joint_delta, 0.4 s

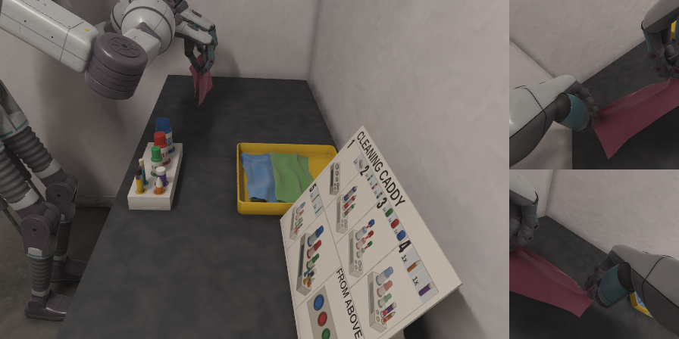R joints 76 13 -82 109 20 -99 85, 609 171 166, 10 1 -100, 99 -2 10, 0, tips 24 46 152, 37 59 154, 7 56 152. L joints 19 33 7 124 30 -84 13, 601 372 164, 9 0 -100, -100 1 -9, 0, tips 24 -58 151, 30 -78 153, 5 -66 154. Torso joints 529. Base. Camera 716 -1167 611, 6 84 -54, 100 -4 6

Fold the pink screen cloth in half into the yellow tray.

R502510505498501512493500t501526489i491485493m500495497 L516495484493488498504500t502477489i499514495m502509495 B500500500
